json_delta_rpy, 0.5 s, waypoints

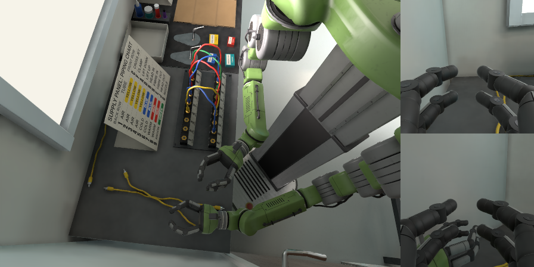R 403 -30 1021, 97 21 14, 21 -98 -1, 23, tips 19 -19 147, 18 20 147, -18 20 147, -18 -19 147. L 547 -1 924, 81 -57 11, -57 -82 -7, 22, tips 19 19 147, 18 -19 147, -18 -19 147, -18 19 147. Base. Camera 521 81 1776, -23 -31 -92, -85 53 3

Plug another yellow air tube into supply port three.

{"right": {"position": {"x": 187.3, "y": -18.9, "z": 28.6}, "rotation": {"roll": -9.5, "pitch": 8.2, "yaw": 17.9}, "thumb": {"thumb_x": 0.0, "thumb_y": -0.1, "thumb_z": 0.4}, "index": {"index_x": 0.0, "index_y": 0.4, "index_z": 0.1}, "middle": {"middle_x": 0.0, "middle_y": 0.6, "middle_z": 0.4}, "ring": {"ring_x": 0.0, "ring_y": -0.3, "ring_z": 0.0}}, "left": {"position": {"x": -2.9, "y": 4.0, "z": -38.4}, "rotation": {"roll": 7.8, "pitch": 15.6, "yaw": 2.9}, "thumb": {"thumb_x": 0.0, "thumb_y": -0.1, "thumb_z": 0.0}, "index": {"index_x": 0.0, "index_y": -0.2, "index_z": 0.0}, "middle": {"middle_x": 0.0, "middle_y": -0.8, "middle_z": 0.0}, "ring": {"ring_x": 0.0, "ring_y": 0.7, "ring_z": 0.0}}}
